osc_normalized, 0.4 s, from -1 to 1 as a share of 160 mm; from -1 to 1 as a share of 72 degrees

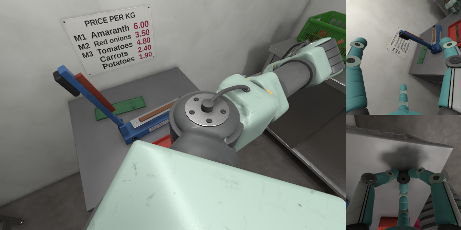R -42 -621 17, 1 0 -100, -39 92 0, 22, tips 0 -19 146, 16 10 145, -16 10 146. L 458 45 444, -9 -99 -7, -91 11 -41, 142, tips 0 82 147, 71 -41 147, -71 -41 147. Base. Head -73 51. Camera 46 -74 690, 19 -60 -77, -95 -30 0

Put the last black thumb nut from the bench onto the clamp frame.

[0.002, 0.000, 0.032, 0.000, 0.000, 0.000, 0.91, 0.000, 0.000, 0.000, 0.000, 0.000, 0.000, 0.000, 0.000, 0.000, 0.000, 0.000, 0.000, 0.000, 0.000, 0.000, -1.00, 0.000, 0.000, 0.000, 0.000, 0.000, 0.000, 0.000, 0.000, 0.000, 0.000, 0.000, 0.000, 0.000, 0.000]
